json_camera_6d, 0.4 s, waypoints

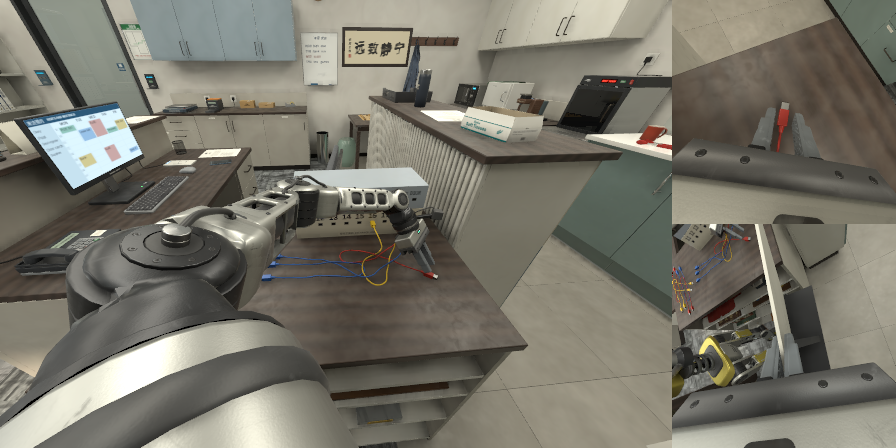R 522 208 3, -30 38 87, 94 28 20, 4. L 263 116 640, 51 84 16, -57 47 -67, 25. Base. Head 55 35. Camera 502, 0 -82 -57
{"right": {"position": [0.522, 0.208, 0.003], "rotation": [0.174, -0.879, 0.443, 0.939, 0.285, 0.195], "gripper": 0.004}, "left": {"position": [0.263, 0.116, 0.640], "rotation": [0.645, -0.253, -0.721, -0.568, 0.473, -0.674], "gripper": 0.025}, "base": [0.000, 0.000, 0.000], "head": [0.961, 0.612]}

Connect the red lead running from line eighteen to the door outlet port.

{"right": {"position": [0.522, 0.207, 0.002], "rotation": [0.178, -0.879, 0.443, 0.936, 0.290, 0.199], "gripper": 0.000}, "left": {"position": [0.263, 0.136, 0.653], "rotation": [0.655, -0.262, -0.709, -0.548, 0.480, -0.685], "gripper": 0.025}, "base": [0.000, 0.000, 0.000], "head": [0.960, 0.612]}
